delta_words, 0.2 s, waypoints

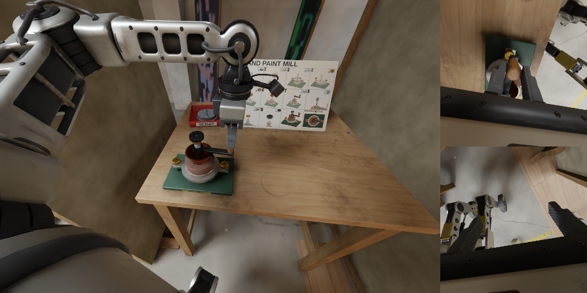R 441 260 -35, 0 100 0, 91 0 -42, 110. L 31 245 298, 0 100 0, -16 0 -99, 25. Base. Head 25 42. Camera 415, 0 67 74, 100 0 0

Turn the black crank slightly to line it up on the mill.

R right 0 L away 6 ccw 4 close 2 B500500500 E500500
